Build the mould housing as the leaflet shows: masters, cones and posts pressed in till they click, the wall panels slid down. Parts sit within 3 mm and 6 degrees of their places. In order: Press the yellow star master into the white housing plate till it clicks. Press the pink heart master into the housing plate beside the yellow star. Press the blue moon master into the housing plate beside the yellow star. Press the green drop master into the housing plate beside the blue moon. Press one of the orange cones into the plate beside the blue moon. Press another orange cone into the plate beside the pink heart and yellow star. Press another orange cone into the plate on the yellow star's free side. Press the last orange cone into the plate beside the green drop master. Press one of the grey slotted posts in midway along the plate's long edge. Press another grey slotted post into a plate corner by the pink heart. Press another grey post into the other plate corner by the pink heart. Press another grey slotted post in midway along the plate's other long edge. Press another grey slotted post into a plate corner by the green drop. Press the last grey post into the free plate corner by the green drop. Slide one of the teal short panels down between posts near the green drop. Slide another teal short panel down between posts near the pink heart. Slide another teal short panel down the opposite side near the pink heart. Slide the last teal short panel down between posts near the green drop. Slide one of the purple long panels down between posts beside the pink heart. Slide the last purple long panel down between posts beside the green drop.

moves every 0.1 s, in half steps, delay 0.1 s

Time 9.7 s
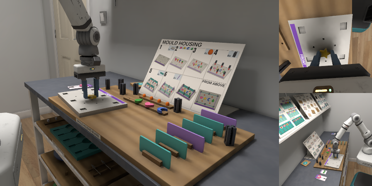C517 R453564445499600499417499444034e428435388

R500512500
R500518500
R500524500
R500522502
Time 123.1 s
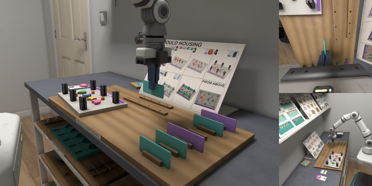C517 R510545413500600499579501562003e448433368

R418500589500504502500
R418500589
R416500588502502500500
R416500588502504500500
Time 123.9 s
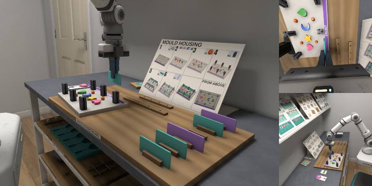C517 R474545451500600498582501558003e434434383

R433500573
R443502563
R451506553500502500500
R460510540
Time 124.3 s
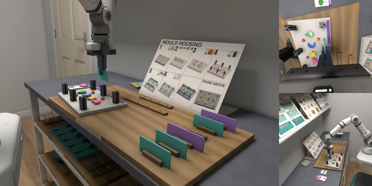C517 R460545466500600499582501557003e429438392

R470514530
R485516516
R496516507
R500510502
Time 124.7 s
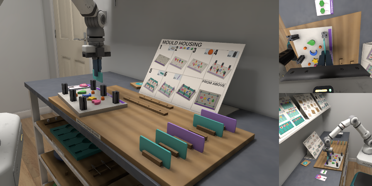C517 R455549472500600499583501556003e427441397

hold
hold
hold
R500502500
R500506498502500501500
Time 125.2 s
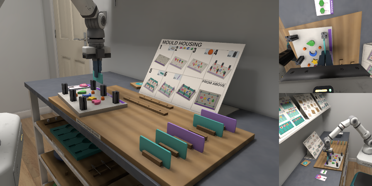C517 R455549472500600499583501556003e427441397

R500510498
R500508500
R498510500
R500510500
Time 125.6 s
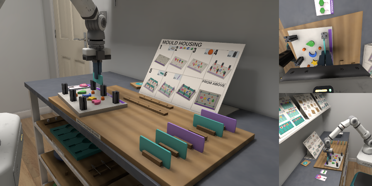C517 R455551472499600500583501556003e428441398

R500506500
R500502500
hold
hold
R500514500
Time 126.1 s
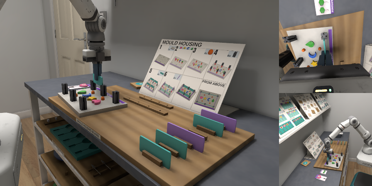C517 R455553472499600500583501556003e428442398

R500530500
R500540500
R500538500
R500528500
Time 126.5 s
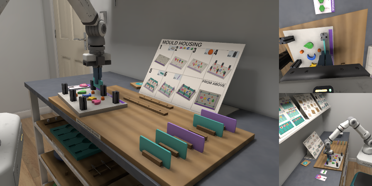C517 R455558472499600500583501556003e429444401

R500518500
hold
hold
hold
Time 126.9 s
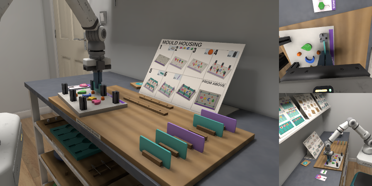C517 R455562472500600500582501557003e429446402

R500500500500500500500
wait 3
R500500500500500500511
hold
hold
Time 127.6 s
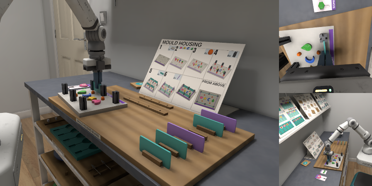C517 R455562472500600499582501557003e429446402

hold
R500494500
R500478500500500502500
R506460492
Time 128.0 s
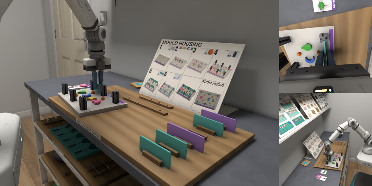C517 R455562472500600499582501557014e429445402

R524448478
R546452458500500500506
R573470437500498500500
R592490421
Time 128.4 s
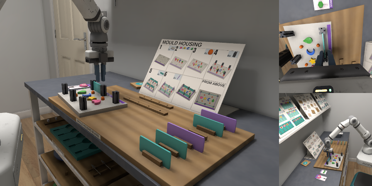C517 R460552468499600500582501557014e430441396

R599498415498498500500
R597500415498496499500
R597500415500496498500
R597500415500496500500
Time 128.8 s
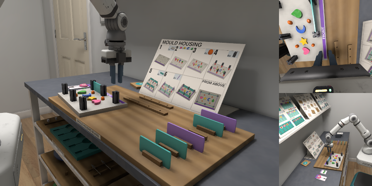C517 R480551450499600499581501558020e438438387

R599500415
R597500417498496499500
R597500417
R597498417500496498500
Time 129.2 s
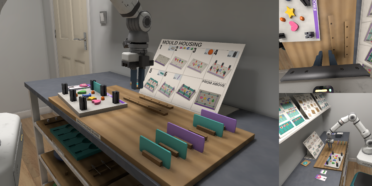C517 R502551432498600500580502561020e447437379

R599500415
R599500415500496500500
R597500417498496500500
R596500420
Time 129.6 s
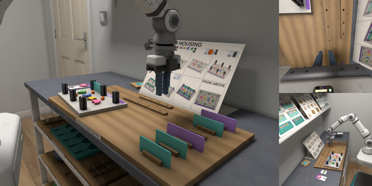C517 R523551414498600500578501563020e457440372

R589500423500498498500
R582502429500498498500
R570506440
R557512454498498499500
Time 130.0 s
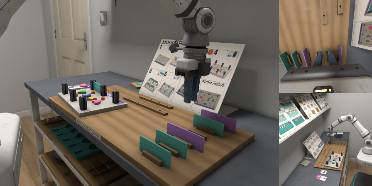C517 R542551397498600500577501564020e468445365

R541522466
R525526477
R512524489
R503516497
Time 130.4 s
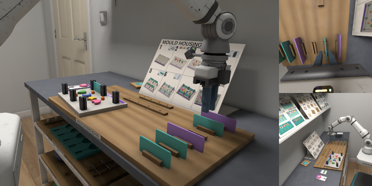C517 R552555389499600499576502565020e475451363

hold
hold
hold
R500512500502500500496
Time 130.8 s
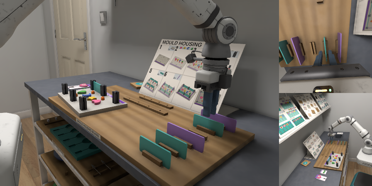C517 R552557389499600499576501565020e476452363

R500524500
R500532498
R498530500
R500524500
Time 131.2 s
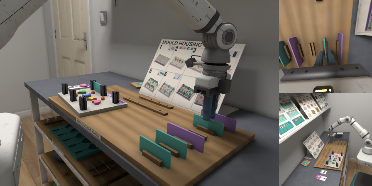C517 R552562389499600500576501565016e477453363

R500516500
R500510498
R498504500500498500484
R500502500
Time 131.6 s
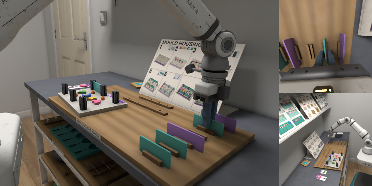C517 R552566388499600500576501565016e478455364

R500500500
hold
hold
hold
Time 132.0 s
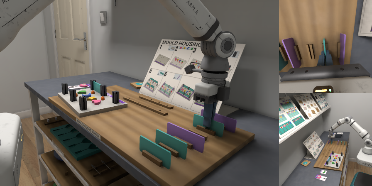C517 R552566389499600500576501565003e478455364

R500496500
R500482500
R498462500
R491438504500502500500
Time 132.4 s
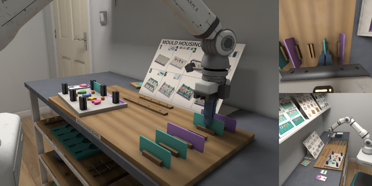C517 R552564389499600500576501565003e478454363

R480420513
R456422531500502500500
R430436552498502500500
R412462564498504500500
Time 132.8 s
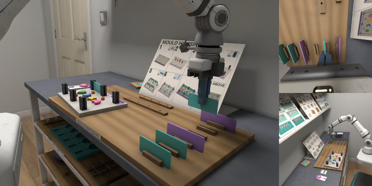C517 R546548393500600500577500564003e470446363

R406484570500504502500
R402496573502504501500
R400498573
R400500573500504500500
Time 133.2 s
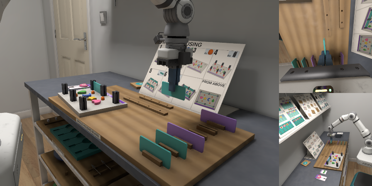C517 R525545409499600500578501562003e457438367

R402500573500504502500
R402500573500504502500
R400500573500504502500
R402500573502504500500
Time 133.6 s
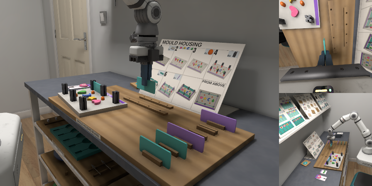C517 R504545424499600499580501560003e446434373

R404500572502504500500
R411500566
R420500560500502502500
R431502554500502502500
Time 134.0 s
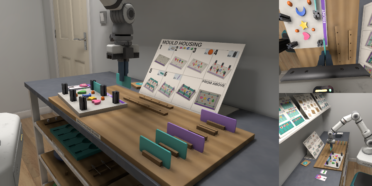C517 R484545439500600499582501558003e437433378

R439506545500502502500
R453512534
R467514524
R483516514
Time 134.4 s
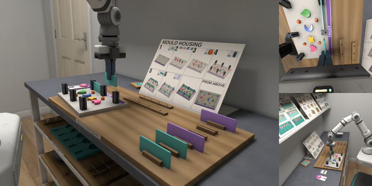C517 R472547448499600499582502557003e433433382

R493514506502502500500
R500510500
R500504498500500500500
R500500500
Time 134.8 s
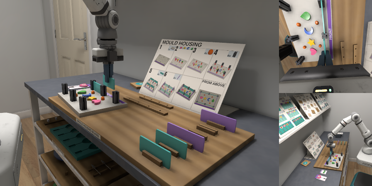C517 R470549449499600500583501556003e432434384

hold
R500500500
R502504500
R504508501
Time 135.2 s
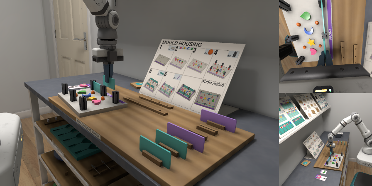C517 R470549449499600499583501556003e432434384

R502510501
R500508500
R500508500
R500510500
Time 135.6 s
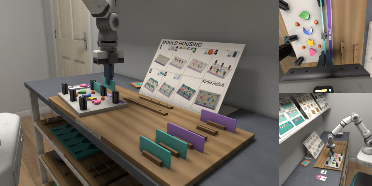C517 R471551449499600499583501556003e433435385

hold
hold
hold
R500514500
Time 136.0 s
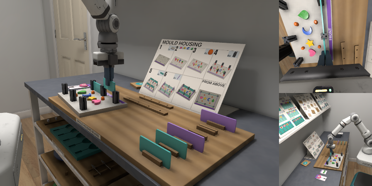C517 R471552449499600499583501556003e434436386

R500530500
R500540500
R500538500
R500528500
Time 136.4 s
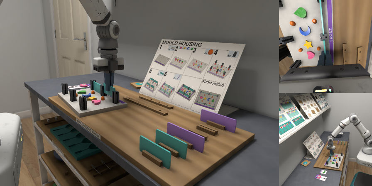C517 R471559449499600499583501556003e435437388

R500518500
R500508500
hold
hold
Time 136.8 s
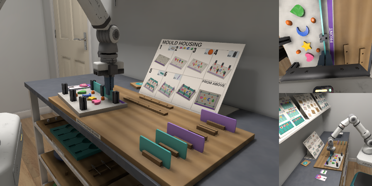C517 R471562449499600499583501556003e436439390

R500500500
hold
hold
hold
R500500500500500500511
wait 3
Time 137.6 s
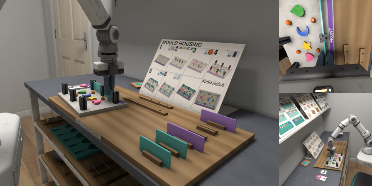C517 R471562449499600499583501556013e436439390

R500494500
R500480500
R503464493
R510450481
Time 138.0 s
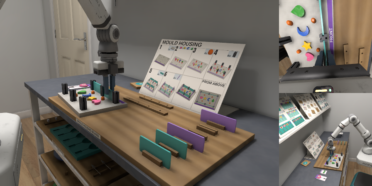C517 R471560449499600499583501556014e436438390

R523450458500498500506
R540468427
R553486405500498500500
R558496398500496500500
